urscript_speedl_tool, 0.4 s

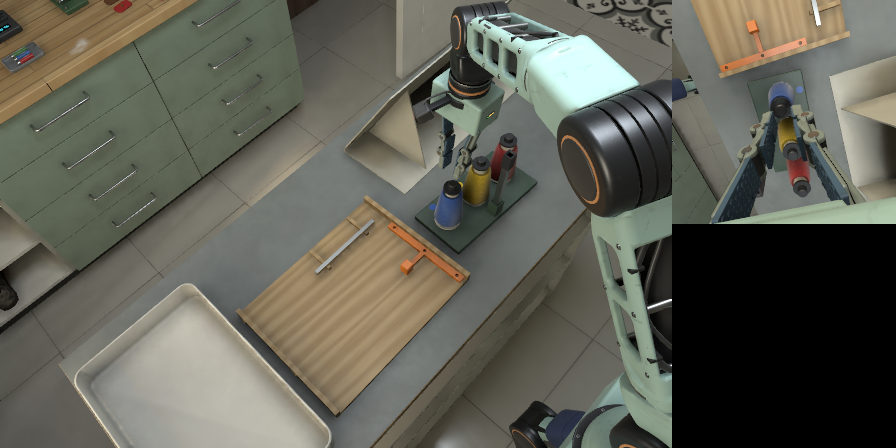R 140 765 602, -4 100 -2, -68 -1 74, 21. Base. Camera 968, -8 84 53, 100 9 0

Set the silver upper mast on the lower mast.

speedl(in_tool([0.192, 0.086, 0.099, 0.01, -0.66, -0.03]), a=5)
rq_move(216)
set_base([0.000, 0.000, 0.000])
